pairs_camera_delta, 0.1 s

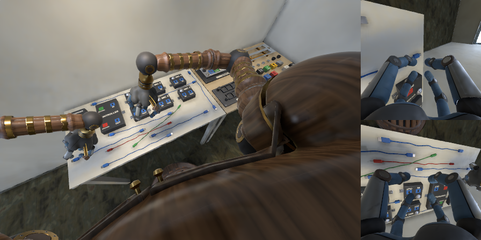R -208 -43 664, -29 60 74, -94 -32 -11, 71, tips 0 -51 179, 39 0 179, 0 39 179, -40 0 179. L -572 176 662, -64 62 45, -12 51 -85, 36, tips 0 28 179, 28 0 179, 0 -28 179, -28 0 179. Base. Camera 758, 0 -47 -88

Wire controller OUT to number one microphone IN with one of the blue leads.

R: position x=+0 y=+7 z=+9 rotation rx=-0.5 ry=+0.0 rz=-0.2 grip=-21 thumb thumb_x=+0 thumb_y=+13 thumb_z=+0 index index_x=-9 index_y=+0 index_z=+0 middle middle_x=+0 middle_y=-9 middle_z=+0 ring ring_x=+10 ring_y=+0 ring_z=+0 | L: position x=+0 y=-1 z=+0 rotation rx=+0.0 ry=-0.1 rz=+0.0 thumb thumb_x=+0 thumb_y=+0 thumb_z=+0 index index_x=+0 index_y=+0 index_z=+0 middle middle_x=+0 middle_y=+0 middle_z=+0 ring ring_x=+0 ring_y=+0 ring_z=+0 | base forward=+0 left=+0 turn_left=+0.0
